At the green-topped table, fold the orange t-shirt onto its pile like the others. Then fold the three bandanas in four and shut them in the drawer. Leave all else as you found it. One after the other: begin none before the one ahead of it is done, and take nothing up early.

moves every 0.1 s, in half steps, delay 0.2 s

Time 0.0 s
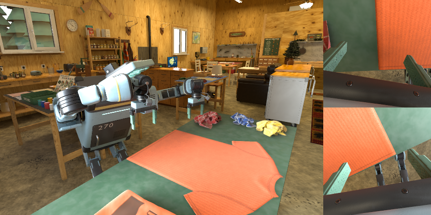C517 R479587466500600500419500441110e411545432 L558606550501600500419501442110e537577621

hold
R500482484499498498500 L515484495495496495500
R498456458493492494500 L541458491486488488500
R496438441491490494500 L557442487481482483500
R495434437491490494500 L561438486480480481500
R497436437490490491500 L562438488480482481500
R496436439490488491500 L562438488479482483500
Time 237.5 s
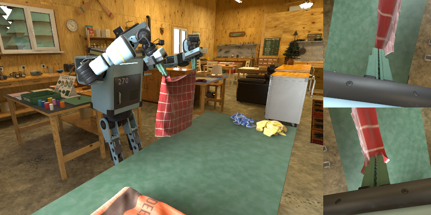C517 R506528494550585514574466442002e414521480 L554528555499585447426535558001e547517652

hold
hold
hold
hold
hold
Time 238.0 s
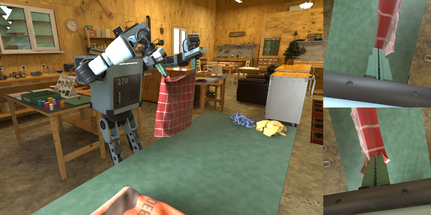C517 R506528494550585514574466442002e413521479 L554528555499585447426535558001e546517651

hold
hold
hold
hold
hold
hold
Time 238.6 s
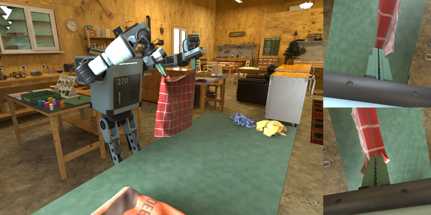C517 R506528494550585514574466442002e413521479 L554528554499585447426535558001e546517651

hold
hold
R496502499507498498500 L501502504502500500500
R490504498514496493500 L500504510506498501500
R487506495516494492500 L500504510508498502500
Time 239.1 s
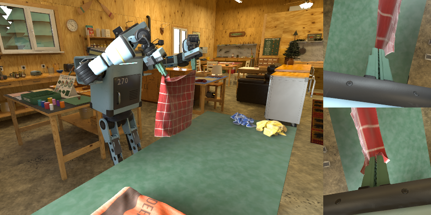C517 R506528494550585515574466442002e413521479 L554528555499585447426535558001e546517651

R489506495516494492500 L498504510506500499500
R489504495516494494500 L500504510506500499500
R491504496516494494500 L501504513506498501500
R489504495516494494500 L501504513508498502500
R489506495516494492500 L501506513508498502500
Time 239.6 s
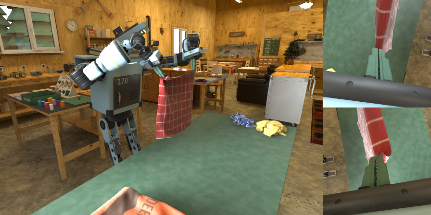C517 R503530493555578530575470441002e408527477 L554529557499588453425531559001e546517651

R489504495516494492500 L500504510506498501500
R489504495516494494500 L502504511506498501500
R493502496 L502502509
R497500495 L503500505502500499500
R499500498500500500500
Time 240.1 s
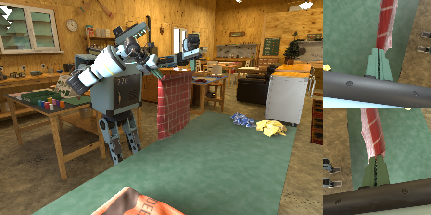C517 R500531492558568544576474441002e403533476 L554531560498591458424526559001e546516651

R498500500
hold
L500500500
hold
hold
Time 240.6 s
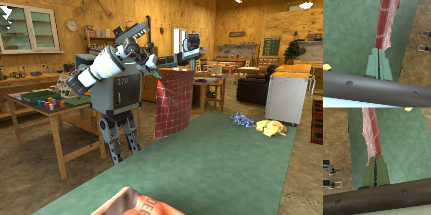C517 R500531492558568545576474441002e403534476 L554531560498591458424526560001e546516651

hold
hold
hold
hold
hold
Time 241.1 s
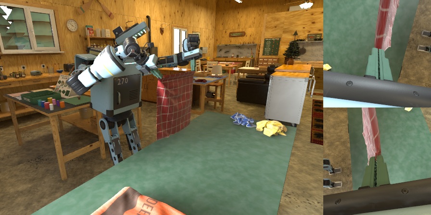C517 R500531492558568545576474440002e403534476 L554531560498591458424526560001e546516651

hold
hold
hold
hold
hold
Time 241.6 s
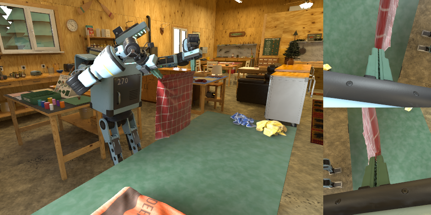C517 R500531492558568545576474440002e403534476 L554531560498591458424526560001e546516651

hold
hold
hold
hold
hold
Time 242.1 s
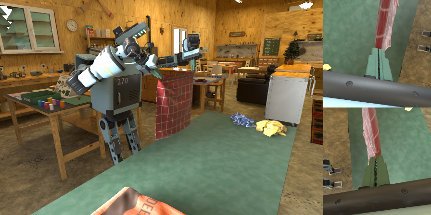C517 R500531492558568545576474440002e403534476 L554531560498591458424526560001e546516651

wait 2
R482500514501500504500 L482500514503500503500
R466500529502500507500 L465500527505500505500
R457500535504500507500 L457500533505500505500
R457500535504500507500 L455500532505500505500
R459500535504500507500e468496494 L458500531507500506500
R459502535504498507500e468496496 L458502531506500508500
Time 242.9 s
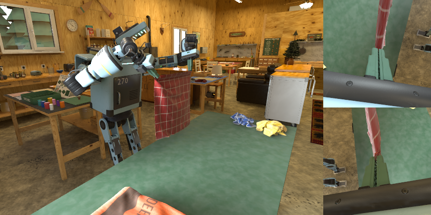C517 R494531497556569546577478440002e399534475 L548531565495592460423522560001e546516654

R457506535508498508500e468502496 L455506534508500508500
R454510536510500511500 L452512536508500510500
R452516536509500513500 L452516536509500513500e498504524
R450512537509498513500 L454514538509500513500e498500524
R450514537509498513500 L452514538511500513500e499502522
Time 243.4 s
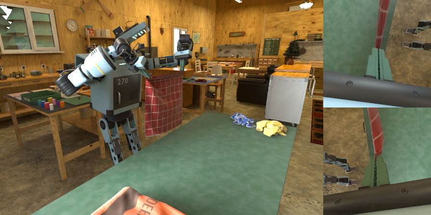C517 R481533508550570551578489438002e388535474 L534533575488593467422511561001e546517662

R455522532509500514500 L455522534511500513500
R473526520 L472526522
R490544508 L489544510
R498552501 L498552501
R498552501 L500550500
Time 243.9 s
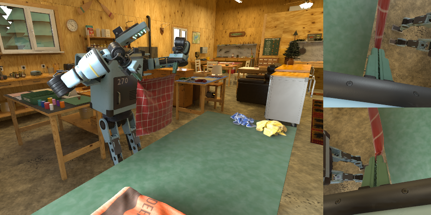C517 R471538516544571555579500438002e381536475 L524538583480594473421501561001e546519666

R498550501 L500550502
R498550501 L498550501
R498550501 L498550501
R500548498 L502548500
R520536484502500500500 L522536485
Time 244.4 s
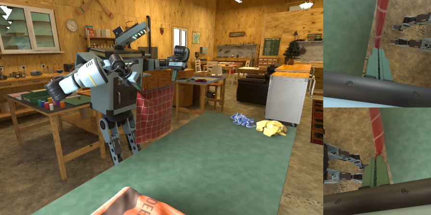C517 R470552516543571555579500438002e376541476 L523552583480594473421500561001e546526669

R540522469 L543522467
R553516459e546506499 L551516459e504502468
R553514459 L551514459e504500468
R551514461 L551512461e502502466
R550518463 L550518463e503506464
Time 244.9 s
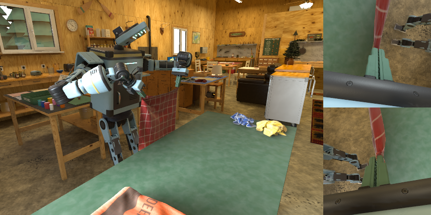C517 R478561510543570556579501439002e381545476 L530561578479594474421500562001e546530666

R551520461497500497500 L550520463499500498500e502506467
R551528461495500497500 L551526461497500497500
R550526463497502495500 L549528460495500495500
R548528462497502495500 L548528462
R548528462495500495500 L548528462497498495500
